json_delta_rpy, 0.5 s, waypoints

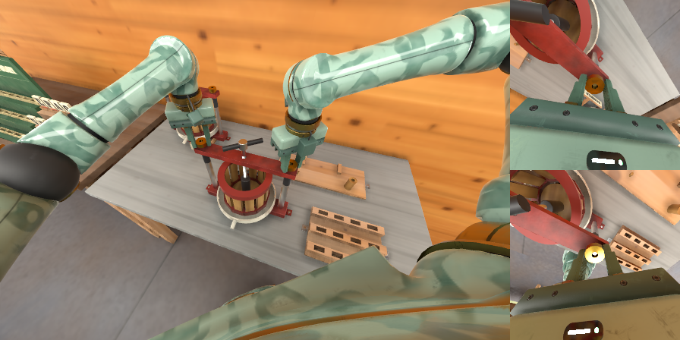R 373 -209 1051, 0 -1 -100, 6 -100 1, 31. L 539 4 1051, 0 1 -100, 11 99 1, 31. Base. Camera 129 -25 1392, 59 -20 -78, -32 -95 0

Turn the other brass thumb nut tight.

{"right": {"position": {"x": 0.9, "y": 1.5, "z": -0.6}, "rotation": {"roll": 0.3, "pitch": -0.5, "yaw": -61.1}, "grip": 0.00}, "left": {"position": {"x": 0.3, "y": -1.0, "z": -1.6}, "rotation": {"roll": -0.2, "pitch": 0.1, "yaw": -60.6}, "grip": 0.00}}
